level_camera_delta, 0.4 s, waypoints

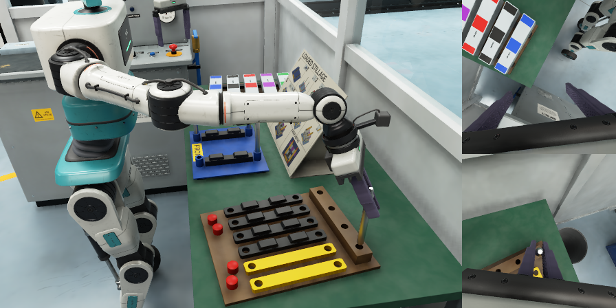R 283 560 627, 43 89 -15, -32 0 -95, 15. L -256 466 1617, 0 100 0, -74 0 -68, 128. Base. Camera 1539, -2 55 84, 100 4 0

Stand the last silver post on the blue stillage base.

R443454631500460500485 L500500500 B500500500
